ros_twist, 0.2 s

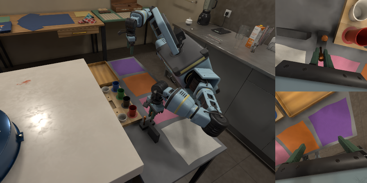R 419 -271 1007, 0 0 -100, 0 -100 0, 110. L 428 340 876, 10 3 -99, 23 -97 0, 15. Base. Camera 726 918 1604, -25 -72 -65, -96 27 7

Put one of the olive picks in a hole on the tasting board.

right_twist: {linear: {x: 0.000, y: 0.000, z: 0.000}, angular: {x: 0.00, y: 0.00, z: 0.00}}
right_gripper: {position: 0.110}
left_twist: {linear: {x: 0.003, y: 0.004, z: 0.086}, angular: {x: 0.00, y: 0.00, z: 0.00}}
left_gripper: {position: 0.009}
cmd_vel: {linear: {x: 0.000, y: 0.000}, angular: {z: 0.00}}
